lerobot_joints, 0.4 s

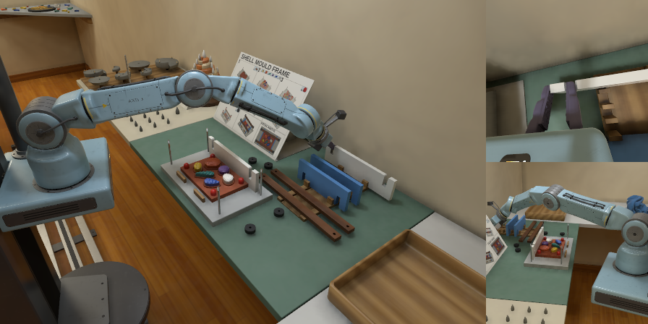R joints 7 76 -21 41 62 40 100, 888 -137 78, 72 17 -67, 22 -97 -1, 21. Torso joints 510. Base. Camera 265 -961 657, 29 78 -55, 94 -35 0
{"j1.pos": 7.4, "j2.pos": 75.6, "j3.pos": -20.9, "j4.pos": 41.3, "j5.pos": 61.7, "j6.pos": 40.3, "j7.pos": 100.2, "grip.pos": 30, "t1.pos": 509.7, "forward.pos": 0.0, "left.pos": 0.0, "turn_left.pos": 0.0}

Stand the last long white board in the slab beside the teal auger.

{"j1.pos": 7.0, "j2.pos": 73.6, "j3.pos": -22.0, "j4.pos": 41.8, "j5.pos": 60.2, "j6.pos": 41.9, "j7.pos": 101.8, "grip.pos": 1, "t1.pos": 509.8, "forward.pos": 0.0, "left.pos": 0.1, "turn_left.pos": 0.0}
